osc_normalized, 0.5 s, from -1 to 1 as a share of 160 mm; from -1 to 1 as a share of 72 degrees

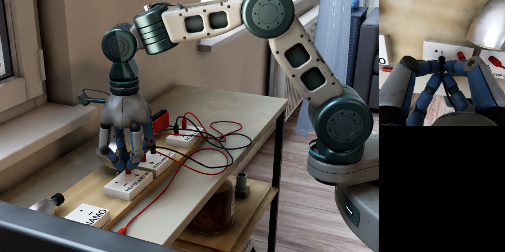R 647 35 90, -1 0 -100, -88 -48 1, 11, tips 0 -18 157, 18 0 158, 0 12 155, -13 0 155. Base. Camera 517 1042 576, 0 -93 -37, -100 0 0

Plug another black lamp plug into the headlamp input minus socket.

[0.009, 0.054, -0.085, 0.023, 0.065, 0.000, 1.00, 0.000, 0.000, 0.000, 0.000, 0.000, 0.000, 0.000, 0.000, 0.000, 0.000, 0.000, 0.000, 0.000, 0.000, 0.000]
